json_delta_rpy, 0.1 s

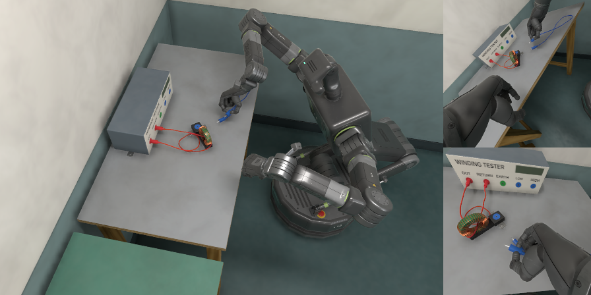R 523 -100 884, 15 43 -89, 64 -73 -25, 1, tips 18 34 106, 18 57 108, 7 44 63, -10 41 57, -22 41 51. L 520 237 941, -9 -6 -99, -54 84 0, 12, tips 15 -28 124, 15 -66 126, 6 -44 74, -10 -40 66, -21 -39 60. Base. Camera 826 852 2056, -16 -55 -82, -96 27 1

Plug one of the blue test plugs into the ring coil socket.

{"right": {"position": {"x": 3.1, "y": -1.0, "z": 4.0}, "rotation": {"roll": 1.6, "pitch": 2.4, "yaw": -2.7}, "grip": 0.00}, "left": {"grip": 0.12}}
